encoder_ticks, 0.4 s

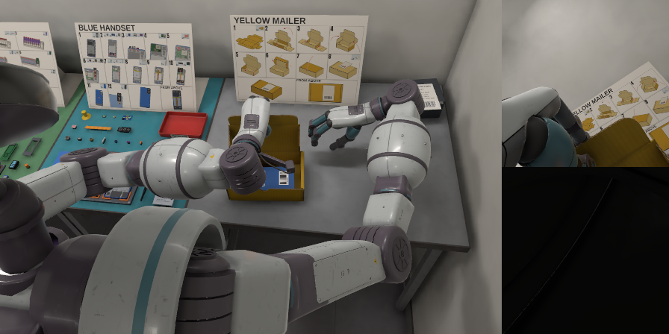R joints 54 36 -9 65 99 -104 -89, 694 -372 74, -3 44 -90, -6 89 44, 39, tips 21 28 153, 30 88 155, 6 88 154. L joints 73 6 -81 113 -26 -107 75, 628 -205 231, 65 6 -76, -76 -6 -65, 0, tips 22 -49 153, 30 -66 155, 6 -68 154. Torso joints 496. Base. Camera -84 -364 986, 58 17 -79, 16 -98 -10
2659,2458,1949,2783,3178,865,1041,39,21,28,153,30,88,155,6,88,154,2876,2111,1125,3335,1749,831,2904,0,22,-49,153,30,-66,155,6,-68,154,496,0,0,2048

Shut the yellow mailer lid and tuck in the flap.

2660,2458,1949,2783,3178,865,1041,40,22,29,153,30,88,155,6,88,154,2827,2120,1075,3311,1542,882,2915,0,26,-83,137,29,-42,143,7,-57,148,496,0,0,2048
